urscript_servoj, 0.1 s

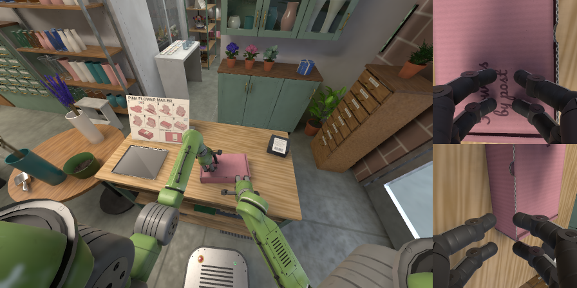R joints -34 -61 65 104 5 -87 56, 408 -79 130, 64 3 -77, 77 4 64, 16, tips 18 -16 146, 18 16 146, -18 16 147, -18 -17 147. L joints -8 -19 80 41 53 -113 48, 524 65 96, 13 -30 -94, -99 -4 -12, 17, tips 18 17 146, 18 -16 146, -18 -17 146, -18 16 145. Torso joints 783. Base. Camera 105 6 767, 65 6 -76, 9 -100 0
servoj([-0.5858, -1.0589, 1.1300, 1.8151, 0.0957, -1.5254, 0.9796]) # right
rq_move(222) # right
set_thumb([0.018, -0.016, 0.146]) # right
set_index([0.018, 0.016, 0.146]) # right
set_middle([-0.018, 0.016, 0.147]) # right
set_ring([-0.018, -0.017, 0.147]) # right
servoj([-0.1362, -0.3273, 1.4024, 0.7142, 0.9279, -1.9667, 0.8422]) # left
rq_move(221) # left
set_thumb([0.018, 0.017, 0.146]) # left
set_index([0.018, -0.016, 0.146]) # left
set_middle([-0.018, -0.017, 0.146]) # left
set_ring([-0.018, 0.016, 0.145]) # left
set_torso([0.783])
set_base([0.000, 0.000, 0.0000])

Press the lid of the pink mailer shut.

servoj([-0.5820, -1.0512, 1.1320, 1.8067, 0.0994, -1.5271, 0.9761]) # right
set_index([0.018, 0.016, 0.147]) # right
servoj([-0.1317, -0.3233, 1.3817, 0.7154, 0.9220, -1.9450, 0.8209]) # left
rq_move(220) # left
set_thumb([0.018, 0.016, 0.146]) # left
set_ring([-0.018, 0.020, 0.149]) # left
set_base([0.000, 0.000, 0.0003])
